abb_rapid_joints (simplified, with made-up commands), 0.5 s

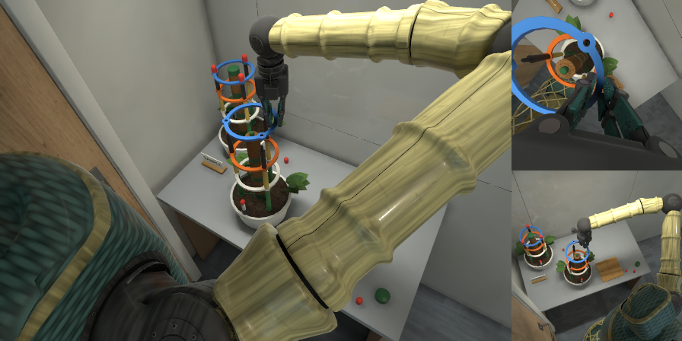R joints 116 38 65 115 -75 -75 53, 657 -97 475, 1 -1 -100, 28 -96 1, 16. Torso joints 807. Base. Camera 37 -346 1051, 56 30 -77, 37 -93 -10
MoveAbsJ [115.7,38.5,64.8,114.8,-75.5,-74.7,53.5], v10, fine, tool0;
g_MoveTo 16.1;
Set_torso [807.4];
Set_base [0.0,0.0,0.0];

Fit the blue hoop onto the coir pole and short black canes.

MoveAbsJ [114.6,37.8,63.6,115.0,-76.7,-72.8,54.4], v50, fine, tool0;
g_MoveTo 0.0;
